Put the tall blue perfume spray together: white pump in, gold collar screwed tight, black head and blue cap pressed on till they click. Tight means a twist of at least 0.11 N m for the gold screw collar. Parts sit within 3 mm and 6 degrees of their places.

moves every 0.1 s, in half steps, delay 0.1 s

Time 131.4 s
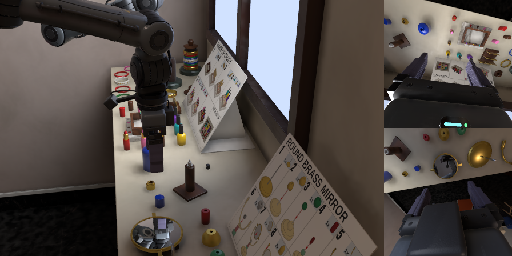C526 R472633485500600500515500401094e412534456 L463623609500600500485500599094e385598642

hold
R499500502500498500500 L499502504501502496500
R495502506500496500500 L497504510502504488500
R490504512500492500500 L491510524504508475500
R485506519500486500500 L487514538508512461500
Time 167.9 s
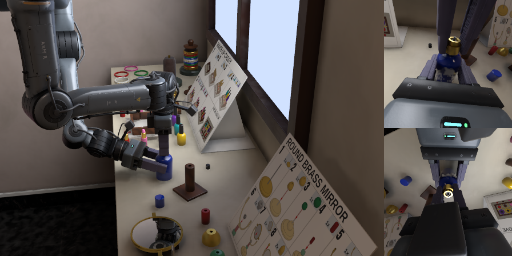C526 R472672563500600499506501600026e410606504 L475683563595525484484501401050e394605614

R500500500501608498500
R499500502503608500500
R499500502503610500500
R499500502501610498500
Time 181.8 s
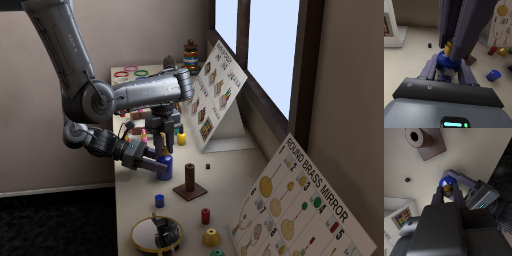C526 R472673563500600500411500455026e435602499 L475683563595525484484500401050e394605614

hold
R500500500500522500500e505498497
R500500500500548500500
R500498500500572500500e465512515
R499500502503590500500e428518527
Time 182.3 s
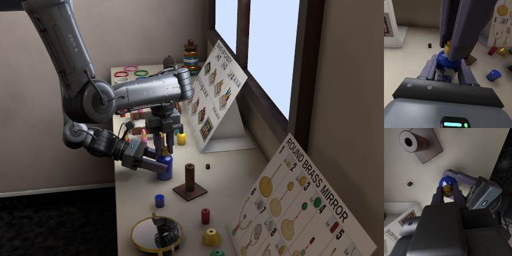C526 R472673563500600499404500471026e435602499 L475683562595525484484500401050e394605614

R499500502503598500500e413518525
R498500499500602500500
R500500497500602500500
R501500498500600500500
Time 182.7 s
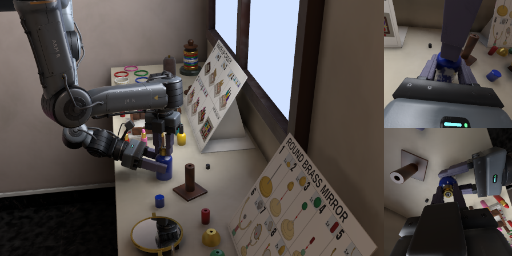C526 R472673563500600500409500542026e420606504 L475683563596525484484500401050e394605614

R500500500500600500500
R499500502500600500500
R500500500500600500500
R500500500501600498500
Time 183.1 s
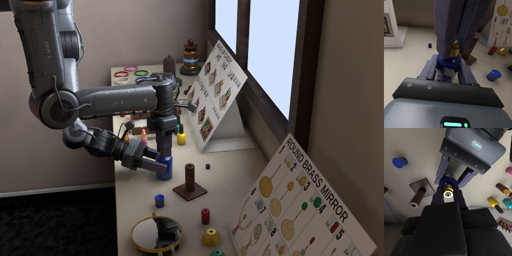C526 R472673563500600499464500593026e413606504 L475683563595525484484500401050e394605614

R500500500501600498500
R500500500501600498500
R499500502503600500500
R499500502503600500500
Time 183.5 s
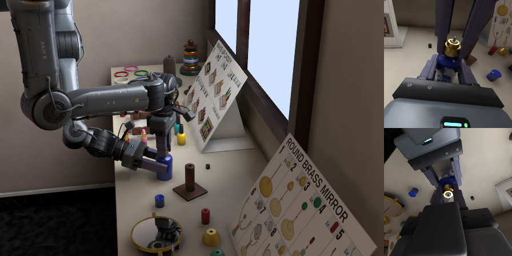C526 R472673563500600499538501593026e409606503 L475683563596525484484501401050e394605614

R499500502500600500500
R500500500500602500500
R502498501501602498500
R500500500501598498500
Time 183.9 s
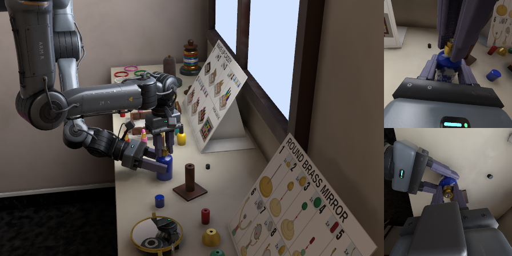C526 R472673563499600500591501541026e406606503 L475683562595525483483500402050e394605615

R500500500501582498500
R500500500500560497500
R500500500498532499500
R500500500500510500500
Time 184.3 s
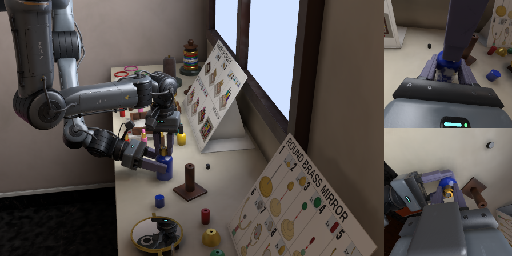C526 R472673563500600500598500481026e406606503 L475682563595525483483500401050e394605615

hold
hold
R500500500501502498510
R500500500501502498509
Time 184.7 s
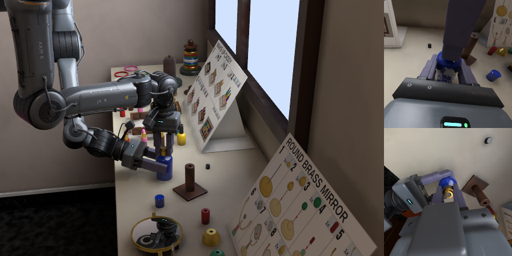C526 R472673563500600500597501477026e406606504 L475683562595525484483500401050e394605615

hold
R500500500498500499500
R501498498
R501486498500498500500
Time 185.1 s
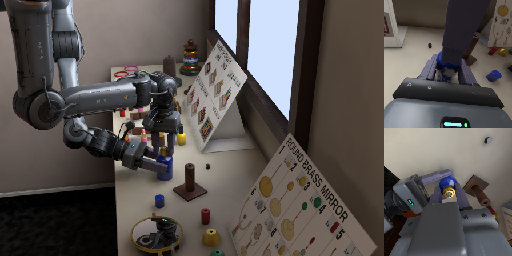C526 R472673563500600500597500477036e405606503 L475683563595526484484500401050e394605614

R500472500500494500500
R503456500500490500500
R510444503500486500497
R530456511500486500500
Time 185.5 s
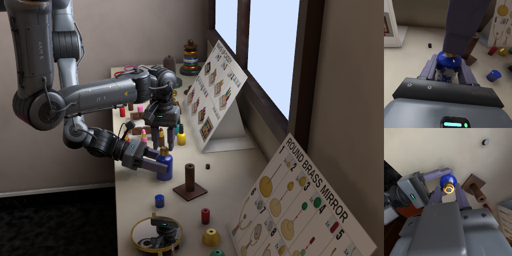C526 R472667563500600500598500481035e406606502 L475683563595526484484500401050e394605614

R553480520500486500500
R576512527500482500500
R586538530500478500500
R585552532500476500500
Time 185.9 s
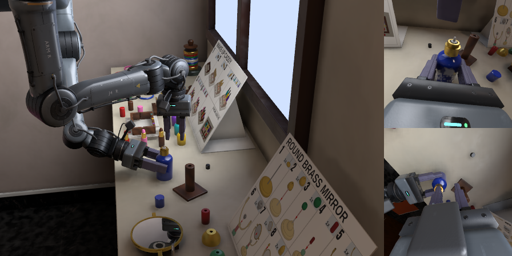C526 R483663567500600500600500493032e413606509 L475683563595525484484500401050e394605614

R582560529500478500500
R572568525500480500500
R561570520501482498500e564478541
R536562513501490498500
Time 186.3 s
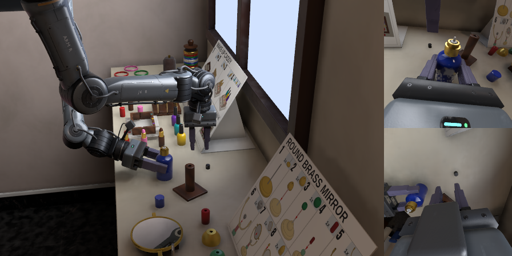C526 R501676573499600500600501510032e430603521 L475683563595525484484500401050e394605614

R515548507
R506528499
R503510500
hold
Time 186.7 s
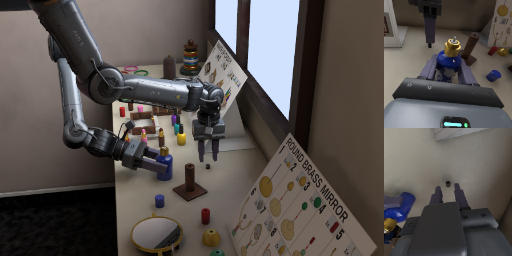C526 R506687575500600500599500514032e437600526 L475683562595525484484500401050e394605614

hold
hold
hold
R500506500
R500512500
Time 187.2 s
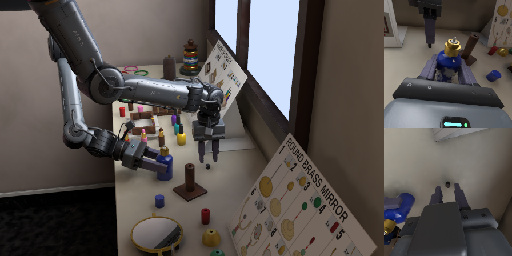C526 R506687575500600500599500514032e437600526 L475683562595526484484500401050e394605614

R499522502
R499528502
R499524502
R500516500
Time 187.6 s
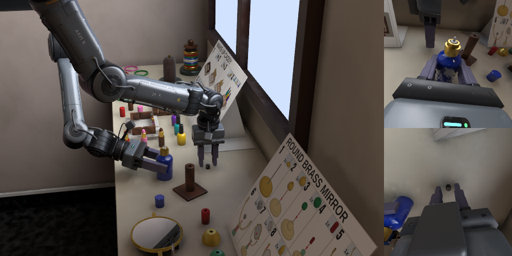C526 R506692575500600500599500514032e439599527 L475683563595526484484500401050e394605614

hold
R500502500
R500500500500500500468
hold
hold
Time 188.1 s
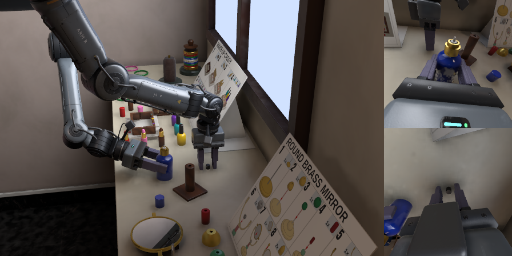C526 R506694575500600500599500514032e440599528 L475683562595526484484500401050e394605614

hold
hold
hold
hold
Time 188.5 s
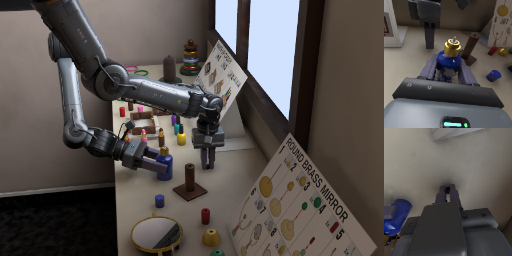C526 R506694575500600500599500514012e440599527 L475683562595526484484500401050e394605614

hold
R500490500
R500474500
R493452497
R482436493
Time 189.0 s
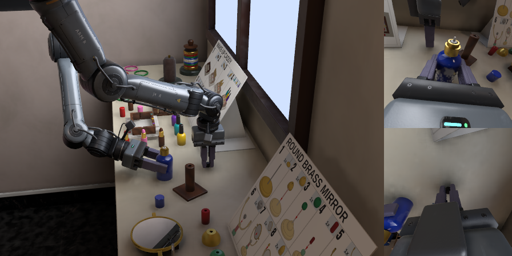C526 R506692575500600500599500514012e439600526 L475683563595526484484500401050e394605614

R464428487
R448426482
R436426477
R433430475
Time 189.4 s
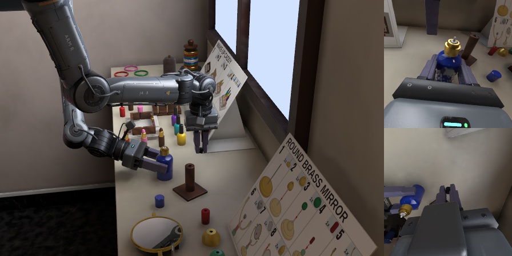C526 R499675573500600500599500514012e427604519 L475683563595525484484500401050e394605614

R432436473
R427444473
R427466473
R433490475
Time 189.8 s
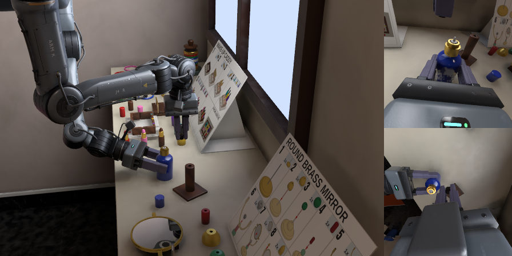C526 R483661567500600501599500514012e413606510 L475683563595525484484500401050e394605614

R453510483
R476520491
R491516498
R497508500
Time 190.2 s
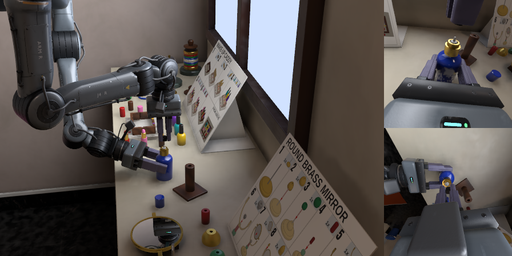C526 R473662563500600500599500514012e405606503 L475683562595526484484500401050e394605614

hold
hold
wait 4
R502502501
R502504501
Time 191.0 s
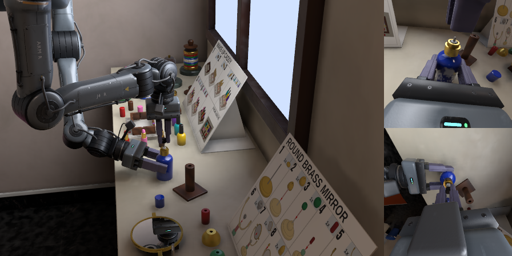C526 R473663563500600500599500514012e405606503 L475683562595526484484500401050e394605614

R502506501
R500508500
R500508500
R500508500
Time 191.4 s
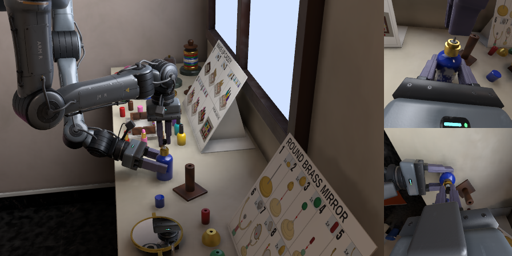C526 R473664563500600500599500514012e405606503 L475683562595526484484500401050e394605614

R500506500
R500504500
R500504500
hold
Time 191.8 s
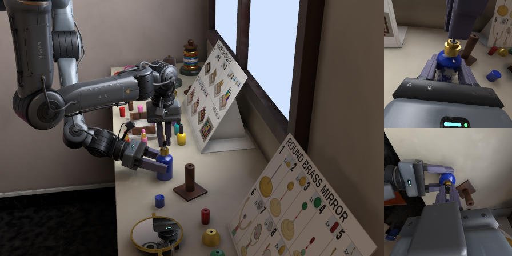C526 R473666563500600500599500514012e405606503 L475683562595526484484500401050e394605614

R500504500
hold
R500504500
R500504500
hold
R500504500
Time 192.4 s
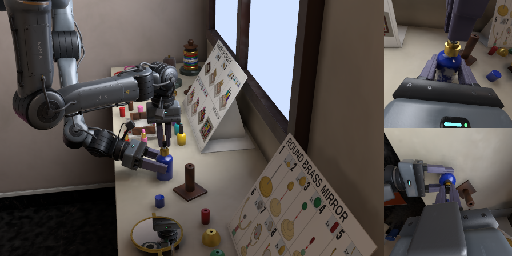C526 R473666563500600500599500514012e405606503 L475683563595526484484500401050e394605614

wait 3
R500506500
R500510500
R500510500
R500512500
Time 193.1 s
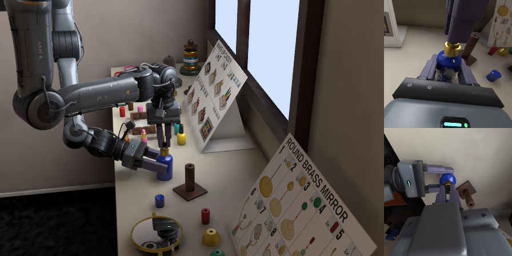C526 R473667563500600500599500514012e405606503 L475683563595526484484500401050e394605614

hold
hold
R500504500
R500502500
hold
hold
R502502501500500500534
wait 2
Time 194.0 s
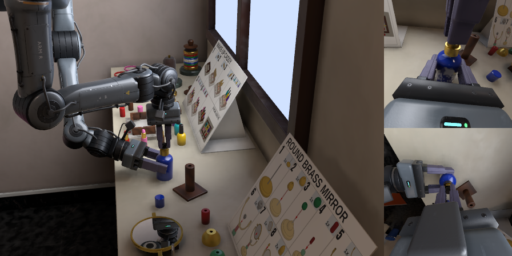C526 R473667563500600500599500514012e405606503 L475683563595526484484500401050e394605614

R500502500
hold
hold
R500494500500498500500
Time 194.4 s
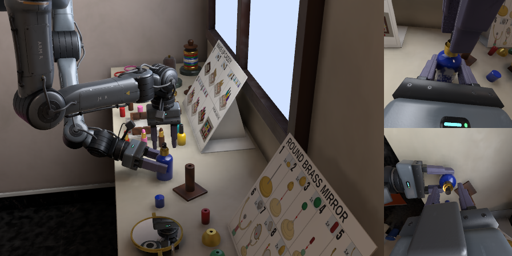C526 R473668563500600500599500514046e405606503 L475683562595525484484500401050e394605614

R500484500500496500500
R501474496500494500500
R500468490500490500500
R499478476500488500500
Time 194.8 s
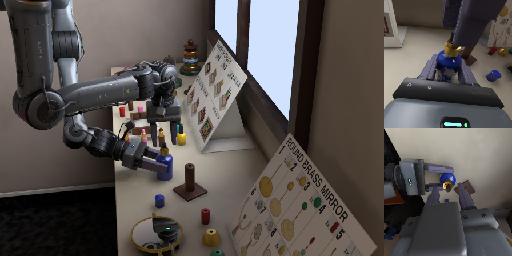C526 R473664563500600500599500517046e405606503 L475683563595525484484500401050e394605614

R498502458500486500500
R494526437500484500500
R494538421500480500500
R494544411500476500500
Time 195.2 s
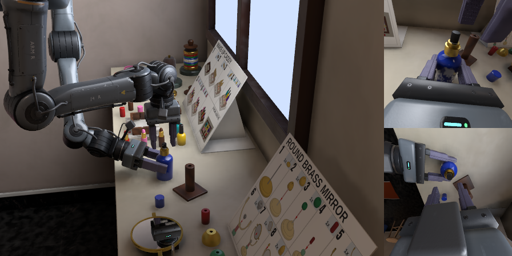C526 R472664554500600500596500528046e399605501 L475683563595526484484500401050e394605614

R496546409500476500500
R495548414498478499500
R494548424498478499500
R497546443500484500500e485496493
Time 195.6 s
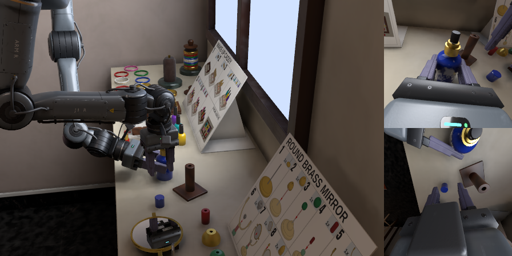C526 R471674535500600500590500544046e390603498 L475683563595526484484500401050e394605614

R499540469
R500530490
R501514498
R500504500
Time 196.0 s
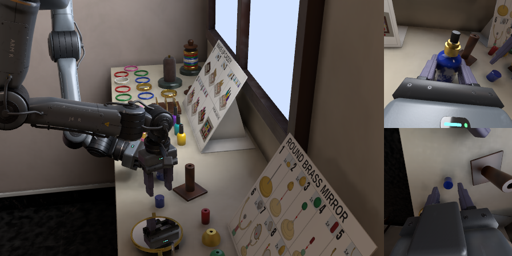C526 R470683526499600500586500551046e389603497 L475683563595526484484500401050e394605614

hold
R500500500
hold
hold
R500508500
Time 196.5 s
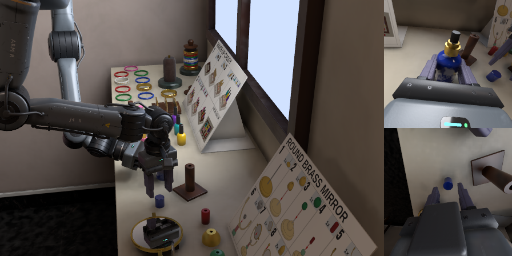C526 R470684526500600500586500550046e390602496 L475683563595526484484500401050e394605614

R500518500
R500530500
R500540500
R502534501
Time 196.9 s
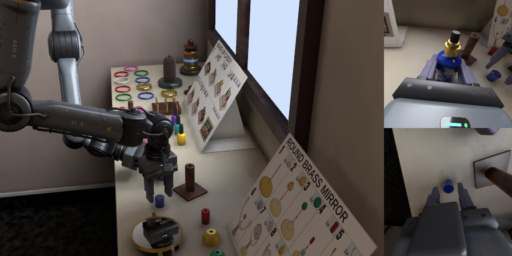C526 R470689526499600500586500550046e391603495 L475683562595526484484500401050e394605614

R502522501
R500510500
hold
R500500500
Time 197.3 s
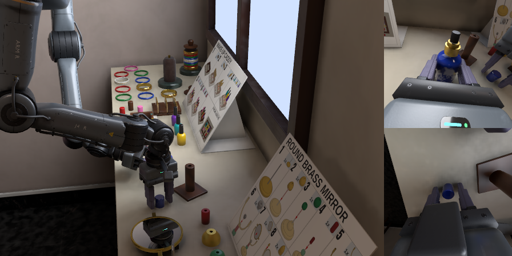C526 R470693526499600500586500550046e394603495 L475683562595526484484500401050e394605614

R500500500500500500460
R500500500500500500460
R500500500500500500460
hold
R500500500500500500460
hold
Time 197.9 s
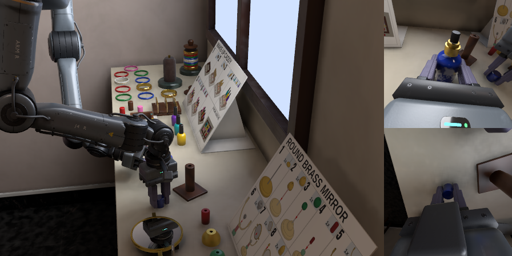C526 R470693526499600500586500550026e393603495 L475683562595526484484500401050e394605614

hold
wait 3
R500488500
R500472503
R501452511
